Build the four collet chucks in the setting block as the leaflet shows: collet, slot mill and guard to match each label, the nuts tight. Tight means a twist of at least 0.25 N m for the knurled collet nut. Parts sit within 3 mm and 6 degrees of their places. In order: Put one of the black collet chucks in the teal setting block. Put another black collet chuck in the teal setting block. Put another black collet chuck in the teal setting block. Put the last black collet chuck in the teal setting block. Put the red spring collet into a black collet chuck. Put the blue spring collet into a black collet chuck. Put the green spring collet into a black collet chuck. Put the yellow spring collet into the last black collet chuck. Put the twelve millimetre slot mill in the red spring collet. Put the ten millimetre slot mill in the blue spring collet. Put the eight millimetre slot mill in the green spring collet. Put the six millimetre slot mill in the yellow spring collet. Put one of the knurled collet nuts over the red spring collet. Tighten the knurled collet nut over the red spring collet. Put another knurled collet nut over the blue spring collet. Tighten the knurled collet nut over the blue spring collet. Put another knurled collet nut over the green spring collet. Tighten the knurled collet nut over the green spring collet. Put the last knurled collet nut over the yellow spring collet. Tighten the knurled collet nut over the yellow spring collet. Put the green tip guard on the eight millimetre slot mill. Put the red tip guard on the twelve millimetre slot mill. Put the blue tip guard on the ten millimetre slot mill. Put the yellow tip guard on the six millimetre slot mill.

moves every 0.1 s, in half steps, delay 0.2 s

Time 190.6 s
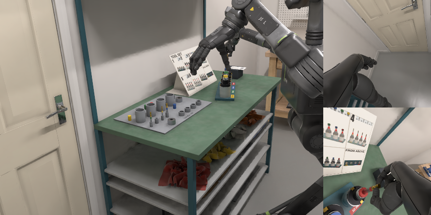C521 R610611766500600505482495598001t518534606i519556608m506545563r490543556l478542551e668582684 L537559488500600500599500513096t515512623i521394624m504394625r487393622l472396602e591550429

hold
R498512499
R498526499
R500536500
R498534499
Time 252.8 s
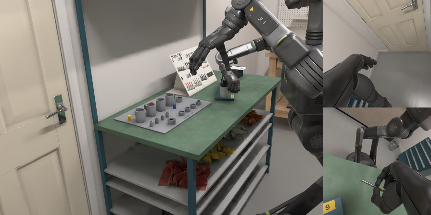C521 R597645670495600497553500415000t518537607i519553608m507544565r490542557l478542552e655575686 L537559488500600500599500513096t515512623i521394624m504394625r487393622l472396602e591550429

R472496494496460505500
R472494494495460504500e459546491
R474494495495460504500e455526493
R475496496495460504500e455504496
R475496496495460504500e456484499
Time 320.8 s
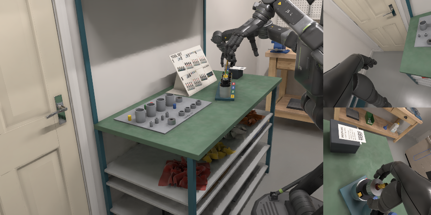C521 R609626766491600496592510537051t515514624i524580626m506580625r490540566l479539559e662563731 L574559537500600500599500514096t515512623i521394624m504394625r487393622l472396602e629550478

R499498498500384500500
R499498498500384500500
R499498498500384500500
R499498498500386500500
R501498497500386500500
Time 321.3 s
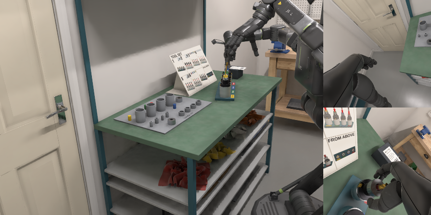C521 R609626766499599490517510598051t515514624i524580626m506580625r490540566l479539559e684571735 L574559537500600500599500514096t515512623i521394624m504394625r487393622l472396602e629549478

R501498497498386501500
R499498498498394501500
R499498498501428502500
hold
R499498498
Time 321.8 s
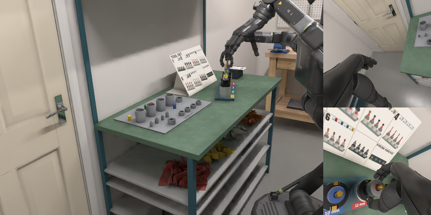C521 R609626766508599493428511569051t515514624i524580626m506580625r490540566l479539559e699580734 L575559537500600500599500514096t515512623i521394624m504394625r487393622l472396602e629549478

R499498498498500501500
hold
hold
Rt500505500i500495500m500495500
hold
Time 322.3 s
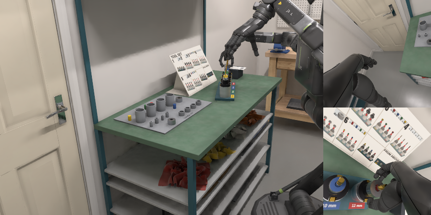C521 R609626766508600494419510558051t515514624i524580626m506580625r490540566l479539559e700580734 L574559537500600500599500514096t515512623i521394624m504394625r487393622l472396602e629549478

Rt500505500i500495500
Rt500504500i500494500m500496500
Rt500504500i500494500m500496500
R499498498t500504500i500494500m500496500
Rt500501500i499498500m500499500
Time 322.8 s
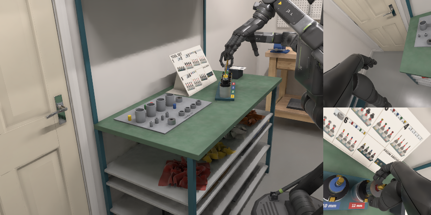C521 R609626766508600494419510559039t515519624i524573626m506574625r490540566l479539559e701580734 L574559537500600500599500514096t515512623i521394624m504394625r487393622l472396602e629549478

Rt500507499i499496499m500498499r500500499l500500499
Rt501513497i499494498m500496498r500500497l500500497
Rt501515497i499493498m500494498l501500497
R499498498500518500500t501515497i499491498m500493499r500500497
R499498498499558498500r500500497l501501498
R502498499499592498500l501501498
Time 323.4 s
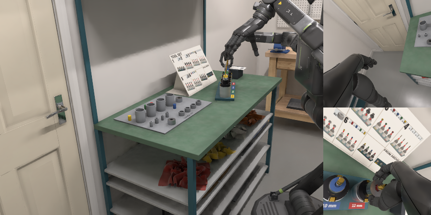C521 R609626766507600494422510561035t515521624i524571625m506572625r490540563l479539556e700580734 L574559537500600500599500514096t515512623i521394624m504394625r487393622l472396602e629549478

R502498499502610499500t502514497m500493498r500500497l500500498
R502498499502616499500l500500498
R501498497500618500500r500501497l500500498
R502498496500618500500
R502498496500618500500r500501498l500501498e408464493
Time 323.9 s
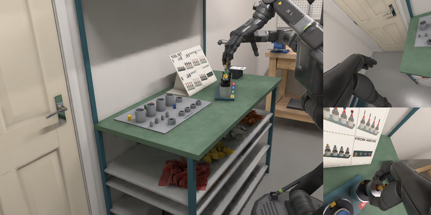C521 R609626766501600490489510599035t515521624i524571625m506572625r490540559l479540553e692575735 L574559537500600500599500514096t515512623i521394624m504394625r487393622l472396602e629549478

R501498495499618498500
R501498495499620498500
R501498495500618500500r499501499l500501499
R500498493500618500500
R500498493498618501500
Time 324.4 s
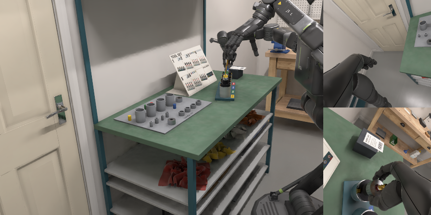C521 R609626766492600495579509561035t515521624i524571625m506572625r490541557l478541551e670568733 L574559537500600500599500514096t515512623i521394624m504394625r487393622l472396602e629550478

R499498494498616501500
R499498494499618503500e433506472 Le500500500
R498500492500618500500e436504472
R499500494500618500500e439508470
R497498495501612502500e453514474 Le502500499
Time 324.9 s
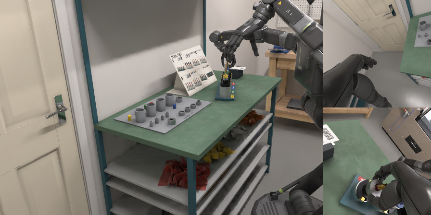C521 R609626766491600504593510465035t516521624i525571625m506571625r490542556l478542551e652569727 L574559537500600500599500514096t515512623i521394624m504394625r487393622l472396602e629550478

R495496496502610503500
R496498498502610503500
R497498499499614503500
R497498499501618502500e612484551
R497498499501618502500
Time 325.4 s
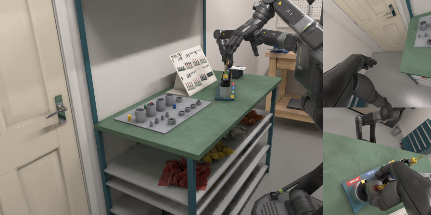C521 R609626766498599510523510403035t517520624i525570625m506570625r490542556l478542551e646571724 L574559537500600500599500514096t515512623i521394624m504394625r487393622l472396602e629549478

R497498499501618502500t499515497m500495499r500501500
R497498499501618502500
R497500499501618502500
R497498499501612502500e611540505
R497498499499574503500
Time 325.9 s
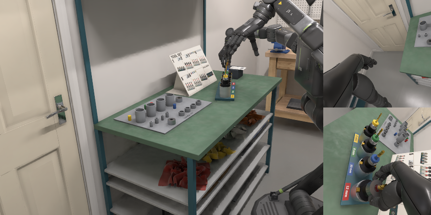C521 R609626766508599507423511437035t515520624i524570625m506571625r490543556l478542551e682572735 L575559537500600500599500514096t515512623i521394624m504394625r487393622l472396602e629550478

R497498499499532503500
hold
hold
hold
hold
R499498498501500497500
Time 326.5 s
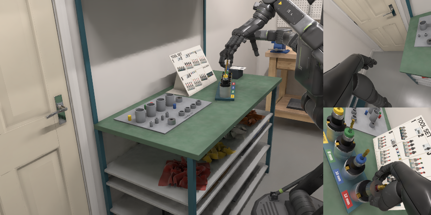C521 R609626766509600503407509465035t514520624i524570625m506571625r490543556l478542551e691576735 L574559537500600500599500514096t515512623i521394624m504394625r487393622l472396602e629549478

Rt503515497
hold
hold
hold
hold
hold
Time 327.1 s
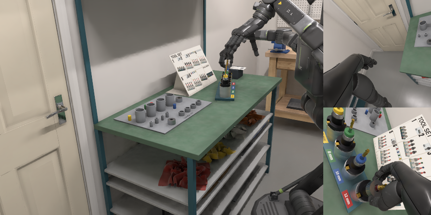C521 R609626766510599504407510465035t515520624i524570625m506571625r490543556l478542551e691575735 L574559537500600500599500514096t515512623i521394624m504394625r487393622l472396602e629549478

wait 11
Re500494500
hold
hold
hold
hold
R499498498500500500500
Re500504500
Re500504500
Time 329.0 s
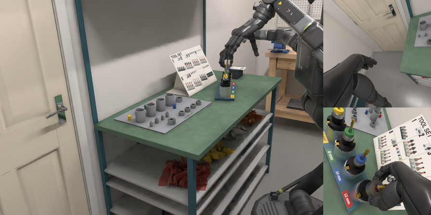C521 R609626766510599504407510465035t515520624i524570625m506571625r490543556l478542551e691575735 L574559537500600500599500514096t515512623i521394624m504394625r487393622l472396602e630549478

Re500502500
Re499464498
Re496448498
Re494430497
Re493426495
Re491424496
Re491424496
Re491424496
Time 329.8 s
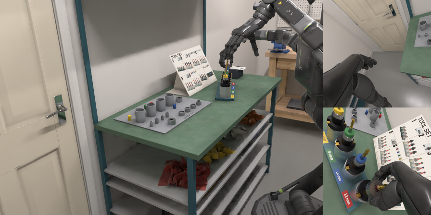C521 R609626766509600503407510465035t515520624i524570625m506571625r490543556l478542551e691575735 L574559537500600500599500514096t515512623i521394624m504394625r487393622l472396602e629549478

Re491424496
Re491424496
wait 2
R499498498500494500500t501508499i499496499m500497499
R499498498500480500500t499500500i500499500m500499500
R501498497502446499500t500499500i500501500m500501500
R501500497502410499500t499499500i500502500m500502500
R500500496499388498500t500498500i500502500m500503500
R500498496499382498500t500497500i500502500m500502500
R500496496500384500500t500494500i500508500m500507500r500499502l500499503
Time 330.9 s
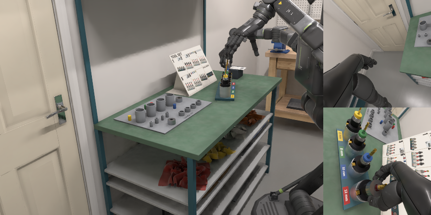C521 R609626766508599507424510436039t516519624i525572626m506573625r490543556l478542551e682571735 L575559537500600500599500514096t515512623i521394624m504394625r487393622l472396602e629549478

R500496496500386500500t500496500i499507500m500506500r500498506
R500496496500404500500i499504500m500504500r500499505l501498506
R501496495499422498500l500499503
R503498498501434497500r500500502l500500503
R503498498502428499500r500500502l500500502
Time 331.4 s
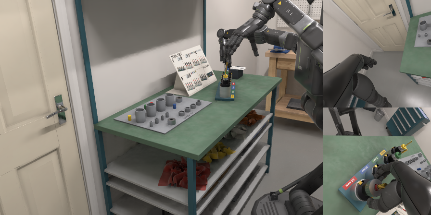C521 R608626766498599510508510401051t515514624i524580626m506580625r490541561l478540554e651570727 L574559537500600500599500514096t515512623i521394624m504394625r487393622l472396602e629549478

R504498500502410499500r500500502e489474493 Le500500500
R506498499500394500500r500500502e518460508 Le498500501
R504498500499386498500l501500501e537464516
R500496500500384500500
R501494502503384501500r500499501
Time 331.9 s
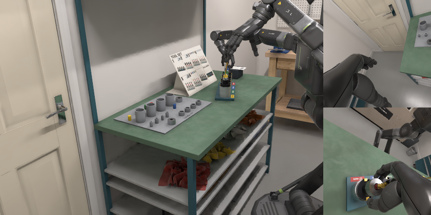C521 R609627766493600507571510431051t516513624i524580626m506580625r490541564l478540558e644568723 L574559537500600500599500514096t515512623i521394624m504394625r487393622l472396602e629549478

R502496499500384500500l500499501
R502498499501386497500r500499501e566496527
R499498498501386495500
R499496498502386496500e579520526
R499496498502384496500
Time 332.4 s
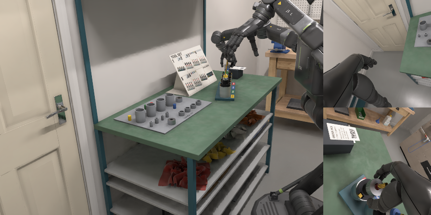C521 R609626766491600498597509524051t516513624i524580626m506580625r490540566l478539559e659562729 L574559537500600500599500514096t515512623i521394624m504394625r487393622l472396602e629549478

R499498498503384498500
R499498498503386498500
R501498497504386500500
R501498497504384500500
R501498497505384501500
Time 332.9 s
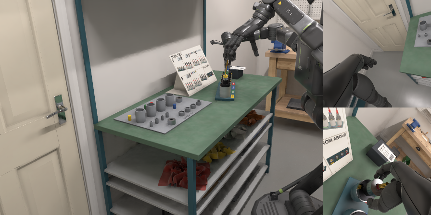C521 R609626766498600495532506595051t516513624i524580626m506580625r490540566l478539559e680569735 L574559537500600500599500514096t515512623i521394624m504394625r487393622l472396602e629549478

R501498497505386501500
R501500497505390504500
R501500497505402504500e551520489
R500498500502440503500
hold
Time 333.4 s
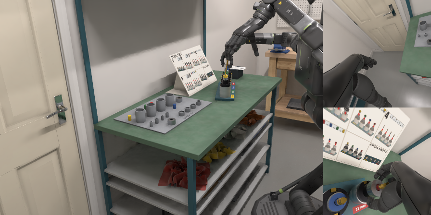C521 R609626765501600499437501578051t516513624i524580626m506580625r490540566l478539559e701581733 L575559537500600500599500514096t515512623i521394624m504394625r487393622l472396602e629549478

hold
hold
Rt499501500i500499500m500499500
Rt499505500i500495500m500495500
Ri500495500
Rt500505500i500494500m500495500
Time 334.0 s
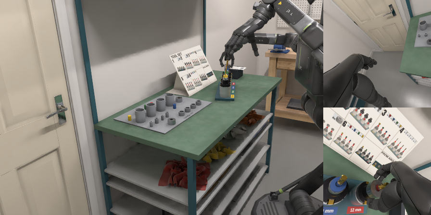C521 R609626766500600500419500559050t515514624i524579626m506579625r490540566l478539559e705582733 L574559537500600500599500514096t515512623i521394624m504394625r487393622l472396602e629549478

Rt500504500i500494500m500495500
Rt500504500i500494500m500495500
Rt500499500i500494500m500495500
Rt501508499i500495499m500496499
Rt502525494i499489497m500490496r500500498l501501498
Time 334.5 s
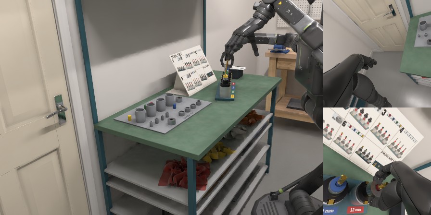C521 R609626766500600500419500559038t515519625i524571626m506572626r490540566l478539559e705582733 L574559537500600500599500514096t515512623i521394624m504394625r487393622l472396602e629549478

R501498497t504539486i498482494m499483493r500500497
Rt504540485i497481494m499482493r500500497l501501497
R499498498500524500500t505541484i497479493m499480492r500500497
R499498498500562500500r500500497l500500498
R499498498500592500500t505540484r500500497l500500498
R499498498500606500500r500500497l500500498
